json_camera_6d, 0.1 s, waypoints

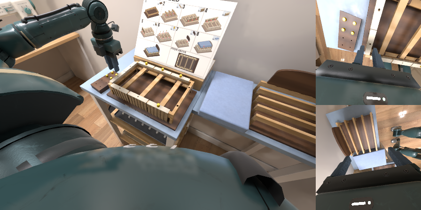R 490 -114 232, 0 62 78, -52 67 -53, 110. L -197 -168 556, 0 63 78, 85 40 -33, 24. Base. Head 31 52. Camera 461, 0 -62 -78
{"right": {"position": [0.490, -0.114, 0.232], "rotation": [0.856, 0.403, -0.325, -0.518, 0.671, -0.531], "gripper": 0.110}, "left": {"position": [-0.197, -0.168, 0.556], "rotation": [0.519, -0.668, 0.533, 0.855, 0.403, -0.327], "gripper": 0.024}, "base": [0.000, 0.000, 0.000], "head": [0.548, 0.900]}

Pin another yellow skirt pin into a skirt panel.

{"right": {"position": [0.490, -0.114, 0.232], "rotation": [0.857, 0.401, -0.324, -0.516, 0.679, -0.523], "gripper": 0.110}, "left": {"position": [-0.231, -0.178, 0.601], "rotation": [0.513, -0.669, 0.537, 0.858, 0.405, -0.315], "gripper": 0.024}, "base": [0.000, 0.000, -0.001], "head": [0.545, 0.896]}
